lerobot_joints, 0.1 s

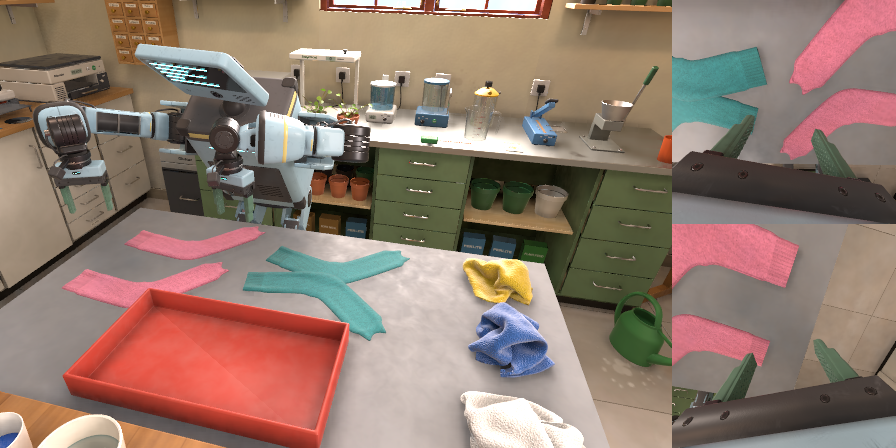R joints 144 44 -96 94 105 -97 24, 547 -247 949, 0 0 -100, 43 -90 0, 80. L joints 145 34 -92 103 -71 96 -123, 492 141 957, 0 0 -100, -21 -98 0, 80. Torso joints 289. Base. Camera 1353 598 1476, -85 -18 -50, -22 97 2
{"right_j1.pos": 144.5, "right_j2.pos": 43.9, "right_j3.pos": -95.6, "right_j4.pos": 93.6, "right_j5.pos": 104.9, "right_j6.pos": -97.3, "right_j7.pos": 24.3, "right_grip.pos": 73, "left_j1.pos": 145.1, "left_j2.pos": 34.4, "left_j3.pos": -92.2, "left_j4.pos": 102.7, "left_j5.pos": -71.0, "left_j6.pos": 95.7, "left_j7.pos": -123.3, "left_grip.pos": 73, "t1.pos": 289.0, "forward.pos": 0.0, "left.pos": 0.0, "turn_left.pos": 0.0}

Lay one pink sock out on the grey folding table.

{"right_j1.pos": 143.9, "right_j2.pos": 41.3, "right_j3.pos": -96.9, "right_j4.pos": 89.3, "right_j5.pos": 104.5, "right_j6.pos": -96.2, "right_j7.pos": 12.7, "right_grip.pos": 66, "left_j1.pos": 143.7, "left_j2.pos": 31.9, "left_j3.pos": -92.2, "left_j4.pos": 100.3, "left_j5.pos": -72.3, "left_j6.pos": 95.1, "left_j7.pos": -127.9, "left_grip.pos": 66, "t1.pos": 288.2, "forward.pos": -0.2, "left.pos": 0.0, "turn_left.pos": 0.0}
